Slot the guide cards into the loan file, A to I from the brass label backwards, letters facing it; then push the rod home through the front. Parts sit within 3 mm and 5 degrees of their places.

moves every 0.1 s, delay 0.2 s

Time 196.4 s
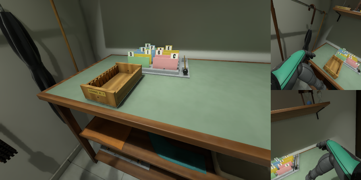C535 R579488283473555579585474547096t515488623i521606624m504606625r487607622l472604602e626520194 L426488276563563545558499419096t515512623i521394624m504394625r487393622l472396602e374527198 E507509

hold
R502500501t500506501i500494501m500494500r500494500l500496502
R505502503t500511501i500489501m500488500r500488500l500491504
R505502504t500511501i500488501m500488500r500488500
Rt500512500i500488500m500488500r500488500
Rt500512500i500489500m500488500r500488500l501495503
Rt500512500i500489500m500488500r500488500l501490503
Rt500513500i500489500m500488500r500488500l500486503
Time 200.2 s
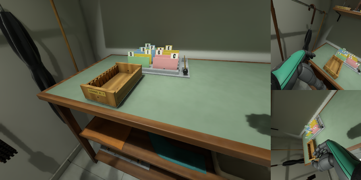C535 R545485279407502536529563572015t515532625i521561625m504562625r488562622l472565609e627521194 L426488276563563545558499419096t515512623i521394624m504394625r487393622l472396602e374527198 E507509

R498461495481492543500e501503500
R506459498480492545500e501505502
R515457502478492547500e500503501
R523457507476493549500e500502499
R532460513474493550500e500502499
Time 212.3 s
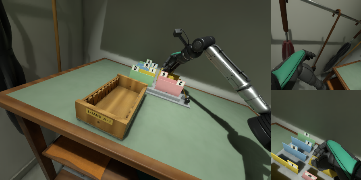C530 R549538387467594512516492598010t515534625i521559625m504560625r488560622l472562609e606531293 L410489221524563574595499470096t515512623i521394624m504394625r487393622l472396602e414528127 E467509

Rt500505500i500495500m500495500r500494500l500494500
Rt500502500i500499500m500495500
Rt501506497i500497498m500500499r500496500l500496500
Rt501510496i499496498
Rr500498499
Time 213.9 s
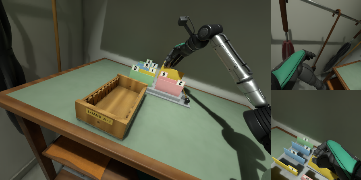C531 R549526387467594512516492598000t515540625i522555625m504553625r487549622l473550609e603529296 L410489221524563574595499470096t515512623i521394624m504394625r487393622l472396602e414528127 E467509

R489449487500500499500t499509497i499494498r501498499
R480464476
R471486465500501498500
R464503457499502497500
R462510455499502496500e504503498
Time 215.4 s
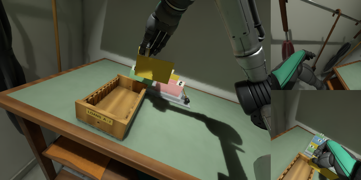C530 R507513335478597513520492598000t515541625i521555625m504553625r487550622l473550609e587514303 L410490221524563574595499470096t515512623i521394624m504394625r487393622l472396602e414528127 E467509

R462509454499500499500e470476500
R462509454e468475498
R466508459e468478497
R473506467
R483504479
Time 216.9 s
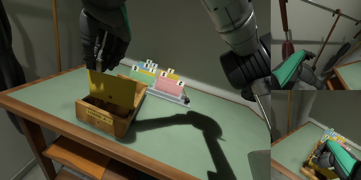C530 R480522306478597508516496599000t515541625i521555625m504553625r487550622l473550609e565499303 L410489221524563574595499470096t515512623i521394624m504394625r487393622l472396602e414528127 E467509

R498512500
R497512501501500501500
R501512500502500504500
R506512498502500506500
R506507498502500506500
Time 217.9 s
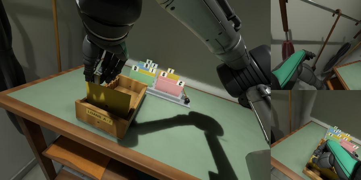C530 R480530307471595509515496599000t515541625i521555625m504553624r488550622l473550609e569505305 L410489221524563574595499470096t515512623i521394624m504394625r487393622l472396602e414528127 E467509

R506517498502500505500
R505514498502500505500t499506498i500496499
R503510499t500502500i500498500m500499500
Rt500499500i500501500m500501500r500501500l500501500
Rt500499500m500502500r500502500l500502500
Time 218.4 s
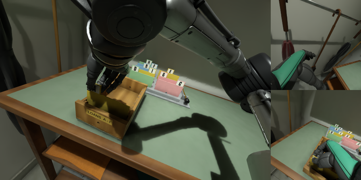C530 R481536306465593510515495599000t515541625i521555626m504553624r488550622l473550609e573508306 L410490221524563574595499470096t515512623i521394624m504394625r487393622l472396602e414528127 E467509

Rt500498500i500502500m500503500r500503500l500503500
Rt500498500i500503500m500503500r500503500l500503500
Rt500494499i500506499m500506500r500507500l500505500
Rt500494499r500509500l500508500
Ri500503500m500504501l500506500
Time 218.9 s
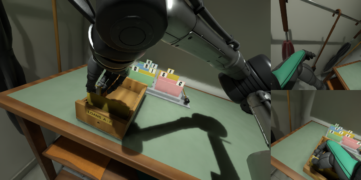C530 R481537306464593510515495599004t515537625i521558626m504556625r488554622l473553609e574508306 L410490221524563574595499470096t515512623i521394624m504394625r487393622l472396602e414528127 E467509

Rm500502501r499504500l500507500
Rl500505500
hold
hold
R501486500
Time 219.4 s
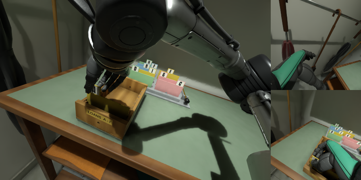C530 R481537306464593510515495599014t515532624i521562626m504561625r487562622l473563609e574508306 L410490221524563574595499470096t515512623i521394624m504394625r487393622l472396602e414528127 E467509

R502472503
R508465515
R516470530
R523483544e526508494
R527494550e529514494
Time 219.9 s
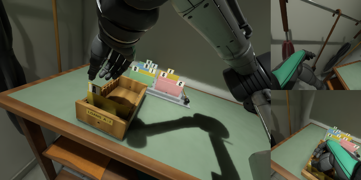C530 R482528308464593511515495599014t515532624i521562626m504561625r487562622l473564609e575506305 L410490221524563574595499470096t515512623i521394624m504394625r487393622l472396602e414528127 E467509

R528501553501501499500e529516494
R528503553
R527502553
R528502552501500500500
R528502552
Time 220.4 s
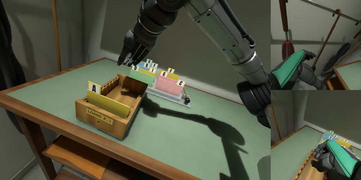C531 R494524332465593511516494599014t515532624i521562626m504561625r487562622l473564609e588512302 L410489221524563574595499470096t515512623i521394624m504394625r487393622l472396602e414528127 E467509

R528502553501500499500
R527502553501501499500e506506498
R527502553e504502498
R527503552502501500500
R527504552
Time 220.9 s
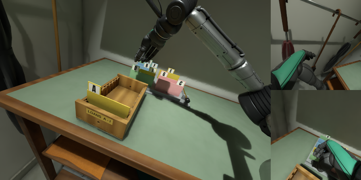C531 R509525362466594511515494599014t515532624i521562626m504561625r487562622l473564609e593518301 L410489221524563574595499470096t515512623i521394624m504394625r487393622l472396602e414528127 E467509

R526508551501500499500
R525509549
R520510541
R515508530
R507505516
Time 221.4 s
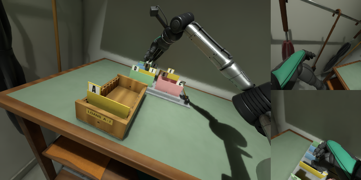C530 R521528385467594512515493599014t515532624i521562626m504561625r487562622l473564609e592520302 L410490221524563574595499470096t515512623i521394624m504394625r487393622l472396602e414528127 E467509

hold
hold
hold
hold
R499507501
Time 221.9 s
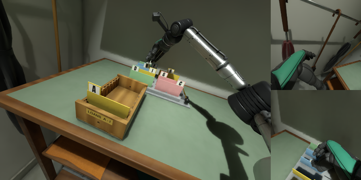C530 R524530393467594512515493599014t515532624i521562626m504561625r487562622l473564609e590521303 L410489221524563574595499470096t515512623i521394624m504394625r487393622l472396602e414528127 E467509

R498515502501501500500
R498520502e505504498
R499518501
R500511499
R500505499
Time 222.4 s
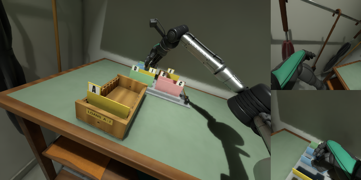C530 R524537394467594513516492598014t515532624i521562626m504561625r487562622l473564609e591522303 L410490221524563574595499470096t515512623i521394624m504394625r487393622l472396602e414528127 E467509

hold
Rt500502500i500497500m500497500r500497500l499497500
Rt500504500i500495500m500495500r500495500l499495500
Ri500494500m500495500r500495500l500495500
Rt500504500i500494500m500495500r500495500l500494500
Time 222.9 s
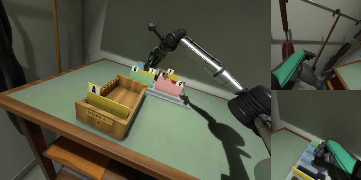C530 R524539394467594513516492598012t515533624i521560626m504560625r487561622l472563609e591523303 L410490221524563574595499470096t515512623i521394624m504394625r487393622l472396602e414528127 E467509

Rt500503501i500494500m500495500r500495500l500494500
Rt500503501i500494500m500494500r500495500l500494500
Rt500504500r500496500
Rt500503499m500499500r500495500l500496500
Rt501508497i499496498m501500499r500495500l500496500
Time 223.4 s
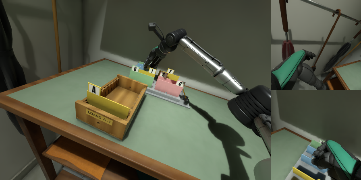C530 R524539394467594513516492598000t515537625i522553626m504552626r487553622l472554610e591523303 L410490221524563574595499470096t515512623i521394624m504394625r487393622l472396602e414528127 E467509

Rt501509497i499495498
Rt501510497i499494498m500497499
Rm500497499r501497499
R500494500
R500485500
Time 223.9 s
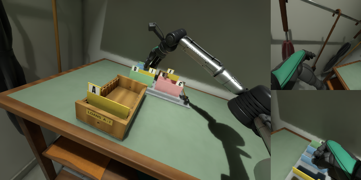C530 R524539394467594513516492598000t515538625i521552626m504552625r487549623l472549610e591523303 L410490221524563574595499470096t515512623i521394624m504394625r487393622l472396602e414528127 E467509

R500471500
R500458499
R499448496
R497444491e483475501
R492451480500500499500
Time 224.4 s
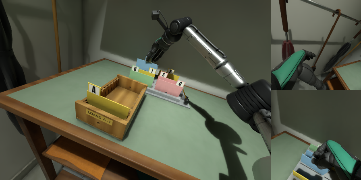C530 R524526394467594513516492598000t515538625i521552626m504551625r487548622l472549610e588520304 L410490221524563574595499470096t515512623i521394624m504394625r487393622l472396602e414528127 E467509

R487464464500501498500
R481478452500501498500
R480488445500502498500
R479494444500502497500
R478496443e505493495
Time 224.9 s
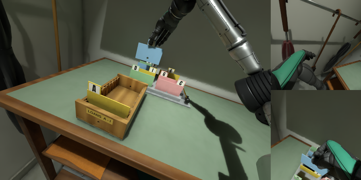C531 R518507378469594514517491598000t515538625i521552626m504550625r488548622l472549610e586511302 L410489221524563574595499470096t515512623i521394624m504394625r487393622l472396602e414528128 E467509

R477496443499501497500e501491496
R478497443e498490497
R478497443499501498500e494489498
R478499443499501498500
R478500443
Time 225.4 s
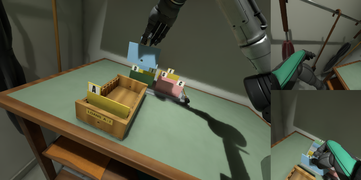C530 R509505353474595516520489597000t515538625i521552626m504550625r488548622l472549610e587508300 L410489221524563574595499470096t515512623i521394624m504394625r487393622l472396602e414528127 E467509

R478501443499500499500
R478502442499500499500
R478503443e481483499
R480504449e482482497
R484504459t500509497m500499500e486483495
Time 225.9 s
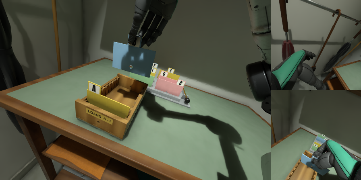C531 R498505322476596516521489597000t515538625i521552626m504550625r488548622l472549610e582502300 L410489221524563574595499470096t515512623i521394624m504394625r487393622l472396602e414528127 E467509

R490503473e491487495
R495501488
hold
R500500500
hold
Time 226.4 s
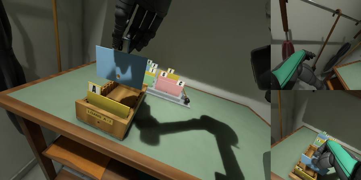C530 R493507308476596516521489597000t515538625i521552626m504551626r488548622l472549610e576495298 L410489221524563574595499470096t515512623i521394624m504394625r487393622l472396602e414528127 E467509

R500501500
R498508501500499499500
R496517502499498499500
R496523503499497498500
R496525504499497499500
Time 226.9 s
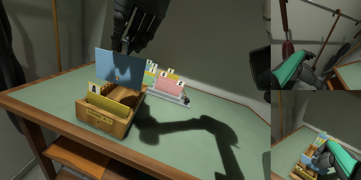C530 R492509308477596515520489597000t515538625i521552626m504551626r488548622l472549610e575495299 L410489221524563574595499470096t515512623i521394624m504394625r487393622l472396602e414528127 E467509

R497524503499498499500
R499521502
R499517501
R499514500
R497513501
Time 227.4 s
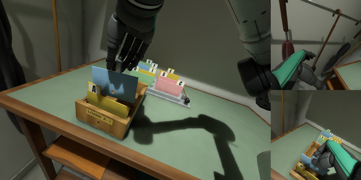C530 R491520309478597513516491598000t515538625i521552626m504551626r488548622l472549610e576500301 L410489221524563574595499470096t515512623i521394624m504394625r487393622l472396602e414528127 E467509

R497512501500500501500e502503501
R501514499501500504500e510506500
R506514498502500507500e517510499
R506509498502500506500
R503503499
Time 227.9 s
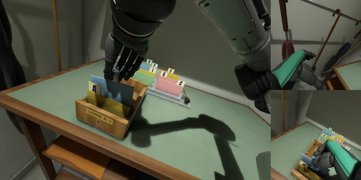C531 R491527309475596513517491598000t515538625i521552626m504550626r488548622l472549610e578503302 L410489221524563574595499470096t515512623i521394624m504394625r487393622l472396602e414528127 E467509

R500500499
hold
hold
R502507499500500502500
R504514499501500504500
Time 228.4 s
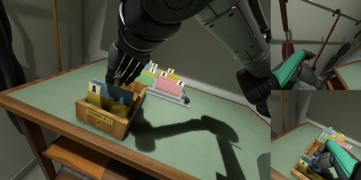C530 R491529309471595515517490598000t515538625i521552626m504550626r488548622l472549610e581505302 L410489221524563574595499470096t515512623i521394624m504394625r487393622l472396602e414528127 E467509

R505518499502500505500
R505516499502500504500t499507498i500496498r500499500
R503510499501500503500t500502500i500498500m500499500r500499500
Rt500499500i500501500m500501500r500501500l500501500
Rt500499500m500502500l500502500
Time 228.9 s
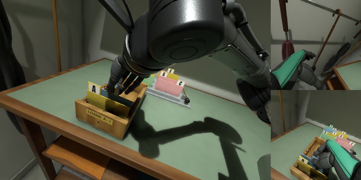C530 R493536308465592517517489598000t515538625i521552626m504551626r487548622l472549610e585509302 L410489221524563574595499470096t515512623i521394624m504394625r487393622l472396602e414528127 E467509

Rt500498500i500502501m500503500r500503500l500503500
Rt500498500i500502500m500503500r500503500l500503500
Rt500495500i500507500m500507500r500508500l500507500
Rt500494499i500509499m500509500r500513501l500510500
Rt500497499i500507499r500511500
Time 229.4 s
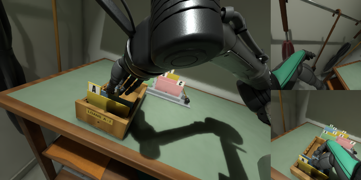C530 R493536308465592516518489598004t515535625i521554626m504554626r487551622l472552609e586510302 L410489221524563574595499470096t515512623i521394624m504394625r487393622l472396602e414528127 E467509

Rm500504500r500506499l500507500
Rt500501500
hold
hold
R501485500
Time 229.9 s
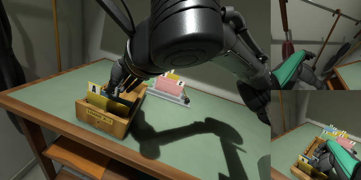C530 R493536308465592516518489598016t515531624i521562625m504562625r487562621l472564609e586510302 L410489221524563574595499470096t515512623i521394624m504394625r487393622l472396602e414528127 E467509

R504471502
R516466510e514496491
R530472520499500499500e528505487
R542484528e538517483
R547495532499500499500e542526481
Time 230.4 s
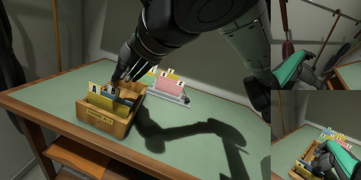C530 R497526311465592516518489598015t515532624i521562625m504562625r487562621l472564609e588508301 L410490221524563574595499470096t515512623i521394624m504394625r487393622l472396602e414528127 E467509

R549502533499500498500
R549501534
R550502533500499498500
R550503533499499498500
R549502533
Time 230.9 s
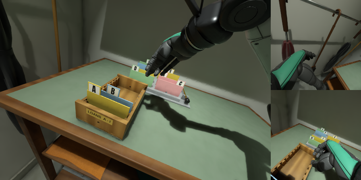C530 R520524327467593514517491598015t515532624i521562625m504562625r487562621l472564609e606520291 L410489221524563574595499470096t515512623i521394624m504394625r487393622l472396602e414528127 E467509

R549502534499500498500
R549503534
R549505533
R549507532500500499500
R547509531
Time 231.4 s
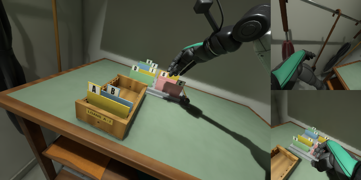C530 R542525343469594512515492599015t515532624i521562625m504562625r487562621l472564609e617530281 L410489221524563574595499470096t515512623i521394624m504394625r487393622l472396602e414528127 E467509

R538510526e506509491
R528510519e504507495
R515506510e502505498
hold
hold
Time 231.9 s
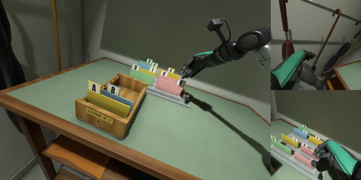C531 R563529357470595511515493599015t515532624i521562625m504562625r487562621l472564609e621534274 L410489220524563574595499470096t515512623i521394624m504394625r487393622l472396602e414528127 E467509

hold
hold
R498508499500501499500
R497516498
R498521499
